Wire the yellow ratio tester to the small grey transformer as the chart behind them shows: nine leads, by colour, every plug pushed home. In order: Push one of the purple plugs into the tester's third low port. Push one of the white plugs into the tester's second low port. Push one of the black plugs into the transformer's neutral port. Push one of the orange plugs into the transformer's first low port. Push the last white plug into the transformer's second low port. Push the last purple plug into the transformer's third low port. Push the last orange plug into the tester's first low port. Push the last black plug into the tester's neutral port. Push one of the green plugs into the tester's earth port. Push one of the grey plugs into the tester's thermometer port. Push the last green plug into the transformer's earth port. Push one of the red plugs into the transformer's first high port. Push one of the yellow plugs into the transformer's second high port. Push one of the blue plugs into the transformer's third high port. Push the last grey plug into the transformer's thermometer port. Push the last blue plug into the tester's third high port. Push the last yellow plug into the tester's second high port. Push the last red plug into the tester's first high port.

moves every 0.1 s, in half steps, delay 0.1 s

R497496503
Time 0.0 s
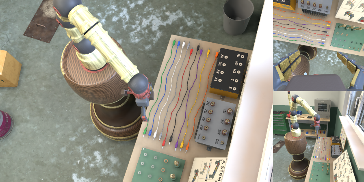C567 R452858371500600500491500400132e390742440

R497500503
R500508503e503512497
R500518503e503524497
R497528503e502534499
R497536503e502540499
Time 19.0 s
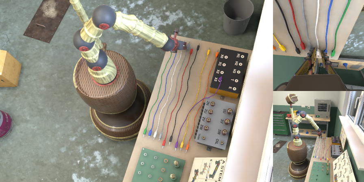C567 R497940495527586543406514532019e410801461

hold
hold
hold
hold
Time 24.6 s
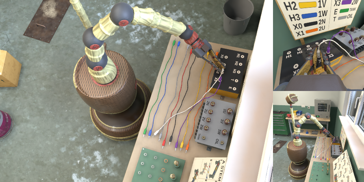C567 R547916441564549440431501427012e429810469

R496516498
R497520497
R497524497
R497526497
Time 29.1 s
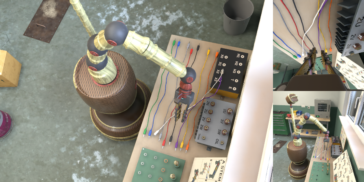C567 R487924371480583448589493454019e424803440

R455532438521476524500
R468536459511484517500
R479532478505492509500
R488522492500496503500
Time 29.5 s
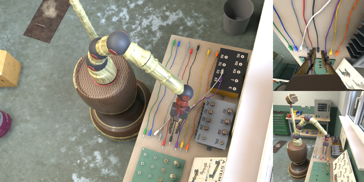C567 R479932359473586457594514469019e426806430

R493510498
R497502503
R498498501
R498498501500500500500
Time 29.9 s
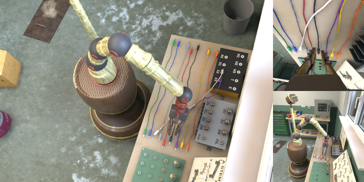C567 R478935358473586456594514470019e427808428

hold
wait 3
R500496503
R500494506
hold
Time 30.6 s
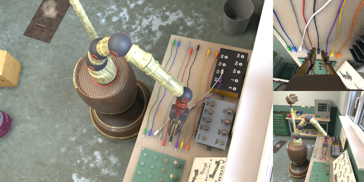C567 R478935358473586456594514470019e427808428

hold
hold
R496500498
R496504495
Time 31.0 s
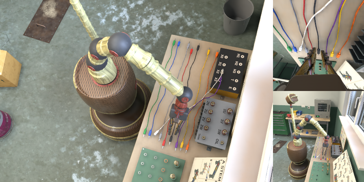C567 R478934358473586456594514470019e427808428

R492512488500504500500
R489518481
R489522483
R491518489499502498481
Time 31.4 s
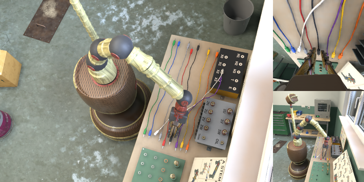C567 R476938355472586457594515468019e428809426

R493512495
R496506498
hold
hold
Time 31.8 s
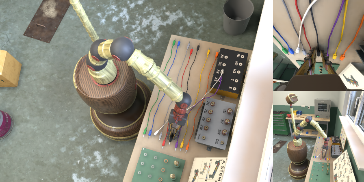C567 R475941354472586457594514467017e429811424

hold
hold
hold
hold
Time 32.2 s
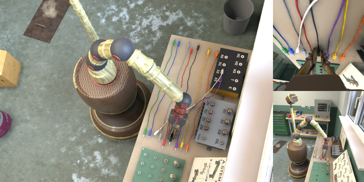C567 R475941354472586457593514467012e429811424

R498496501
R500492503
R503478503502502499500
R508460504506504498500
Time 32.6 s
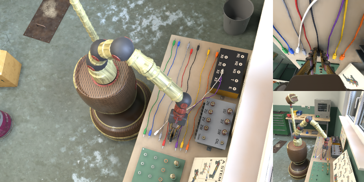C567 R475941354472586457594514467012e429811424

R522444510519512492500
R537434519532520486500
R552432527545528475500
R560436533554534468500
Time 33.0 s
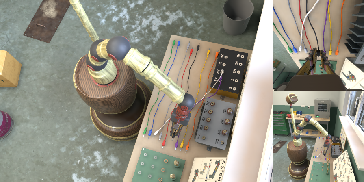C567 R481929356476594475591513460012e426808424

R561438538556536461500
R559438539553538455500
R558440540548540451500
R555442543544542450500
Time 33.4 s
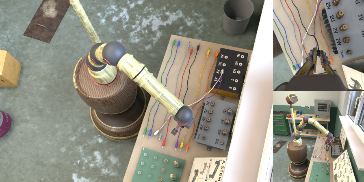C567 R495916364504599516580507440012e421807418

R553448547540544448500
R551450548536548446500
R550454552529550447500
R549458555524552448500
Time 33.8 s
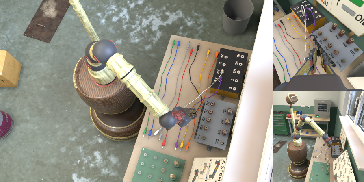C567 R507906374548582533557500418012e411803419

R551468557519552455500
R549482555516550460500
R551500548510542468500
R552516537506532476500
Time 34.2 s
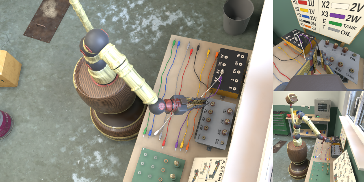C567 R518901386580557518523499403012e403797429

R545522525505518488500
R533520514502508496500
R518510506
R505502503
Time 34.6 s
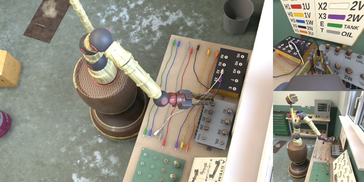C567 R528905390586550510511500401012e407800431

R500500503
hold
hold
hold
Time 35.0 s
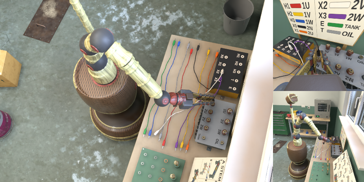C567 R528906390586550510511500401012e408800431

hold
R498498501502500499500
R500502503503500497500
R498506504
R498506504500500497500
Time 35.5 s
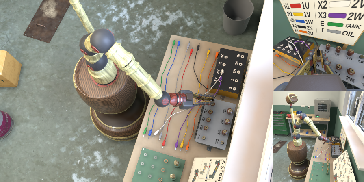C567 R528907390586550510511501401012e409801431

R498506504
R498506501
R498508501
R498508501
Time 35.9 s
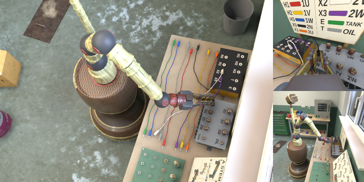C567 R528909390587549510511501401012e410802430

R498508501
R498510501
R498512501
R500514503501500502500
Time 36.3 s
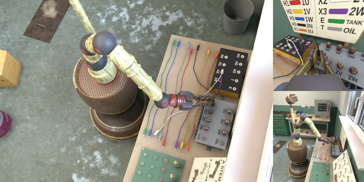C567 R528911390587548510511501401012e411803429

R500512503
R498514501
R500518503
R500522503
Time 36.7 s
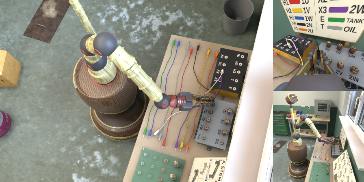C567 R528912390587547511511501401012e412804428

R498526504
R497522503
R497526503
R498530504
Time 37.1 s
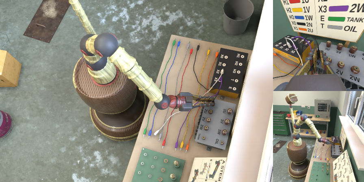C567 R528913390588546511512501401012e413804427

R498498501501500504500
hold
R498496501500500503500
hold
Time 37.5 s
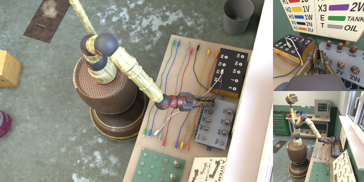C567 R529913390587548511512502401012e413804427

hold
hold
R498496501500500503510
R498496501500500503507
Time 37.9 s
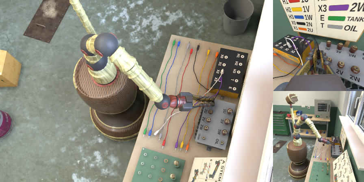C567 R529913390587548511511502401012e413804427

hold
hold
hold
hold
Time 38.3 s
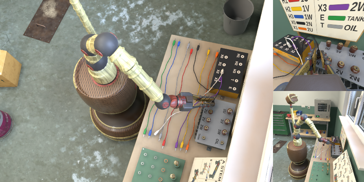C567 R529913390587548511511502401018e412804428

R497496503
hold
R491490502
R482482500498498501500
R469470497497490505500
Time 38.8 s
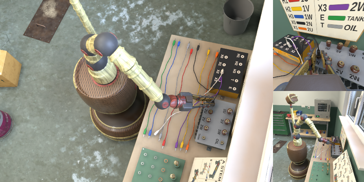C567 R528913390587549511511502401019e412803428

R455458493493478511500
R450456485490466516500
R451466473485456523500
R458484457479450531500
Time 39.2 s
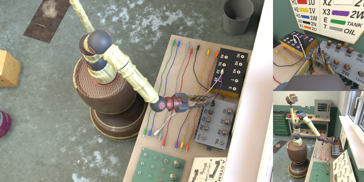C567 R519905389581555521526498403019e406799428

R465506440476448536500
R472520432472450542500
R473530428468454543500
R474532433462458542500
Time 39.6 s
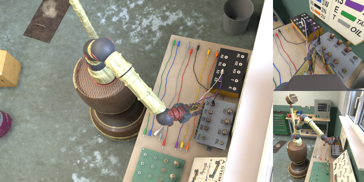C567 R512906377553578534560494420019e411803419

R473534434457462542500
R473534437451464541500
R471538438447468542500
R472542440444472539500
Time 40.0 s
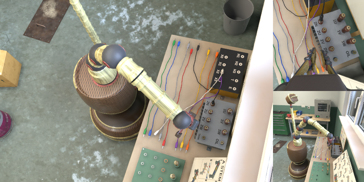C567 R506914362517597518582496443019e422809415

R472544442440474535500
R473546450445478528500
R478550461456484519500
R484550472469490513500
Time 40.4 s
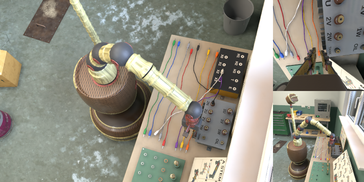C567 R500924349492597479592499461019e429812419

R491542484484494506500
R496528493
R497512500497500500500
R497502503
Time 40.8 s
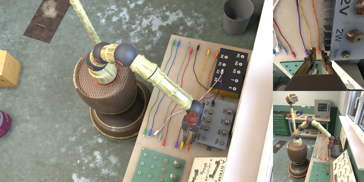C567 R498934344488593466594500465019e432815419

hold
hold
hold
R499500498
R496502495
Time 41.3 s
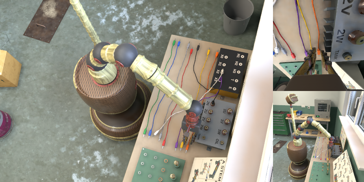C567 R498934344487593465594499465019e433815419

R494510487498500501500
R490518479
R490522482
R494520490500500500481
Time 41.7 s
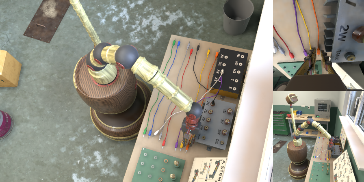C567 R497937341487593465594500465019e434817417

R497512497
R497504500
R498498501
hold
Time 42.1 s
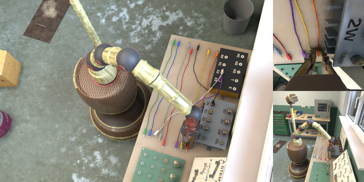C567 R496941339487593465594500465019e434819415

hold
hold
hold
hold
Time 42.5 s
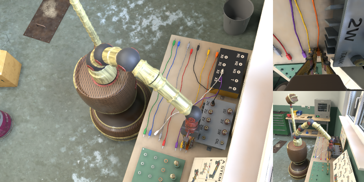C567 R496941339487593465594500465012e435819415

R498496501
R498492501
R498476501502500499500
R501456502507504496500
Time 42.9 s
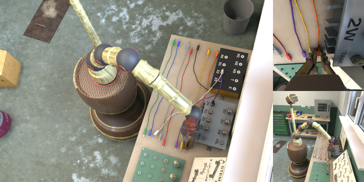C567 R496940339487593465594500465012e434819415

R508436509519512489500
R515422521533518483500
R523416533545526472500
R531416542556532463500
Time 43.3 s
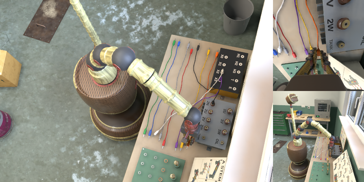C567 R499927342493598482590498456012e430815414

R532418547558536457500
R529422549555538451500
R525424555551540449500
R525428557545544448500
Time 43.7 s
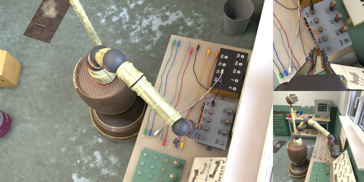C567 R506911352526595519573494431012e421811411

R527442563540548448500
R530460569535550449500
R529482572529552454500
R532498572523550459500
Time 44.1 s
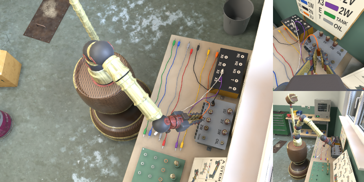C567 R512900366566570526541494409012e408803417

R536514564517542467500
R541524552512532477500
R540526532507520486500
R531522515
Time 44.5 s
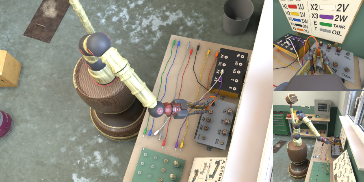C567 R521904378585551511514500401012e405801426

R518512509
R507504505
hold
hold
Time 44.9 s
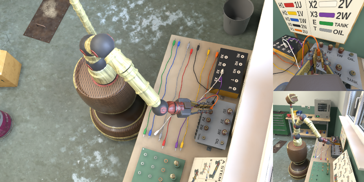C567 R525906379586550510512500401012e408802426

hold
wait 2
R498498501502500496500
R497502503502500487500
R496506501501500483500
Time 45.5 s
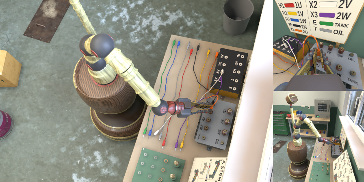C567 R525906380586549510512500401012e409803426

R496508501501502483500
R497506500501500486500
R498506501502500490500
R498508501500500494500
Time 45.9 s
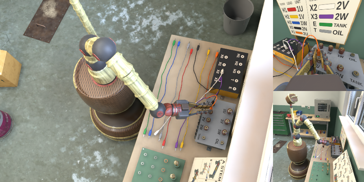C567 R525909379591539511512500401012e410806422

R498508504500500497500
R498506504
R497508503
R497510503
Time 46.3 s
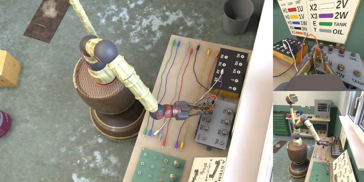C567 R525911379592536511512501401012e411808421

R500512503
R500512503
R500514503
R500510503
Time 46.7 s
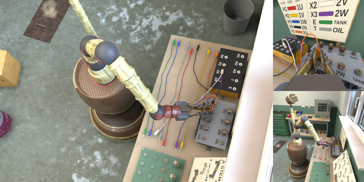C567 R525913379593536511512500401012e413809420

R500514503
R500516503
R500520503
R500524503
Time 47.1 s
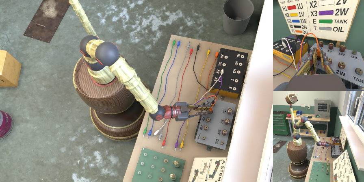C567 R525914379593535511512500401012e413810419

R500522503
R500526503
R498498501500500503500
hold
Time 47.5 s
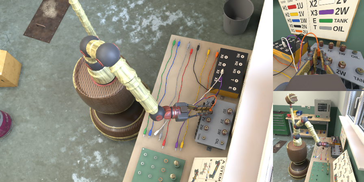C567 R525915379593534511512500401012e414811418

hold
hold
hold
hold
R497496503500500500500
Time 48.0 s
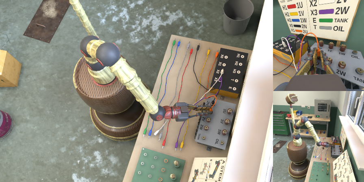C567 R525915379593535511512500401012e413810419

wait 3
R497496503500500500510
R497496503500500500507
hold
hold
